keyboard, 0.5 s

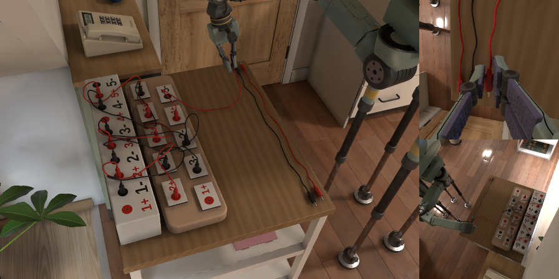R 100 845 1082, 25 96 -12, -91 19 -38, 11. Base. Camera 920, 3 75 66, 100 -4 0

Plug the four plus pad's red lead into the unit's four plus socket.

> a38 r57 s84 k22 e11 l14 x10
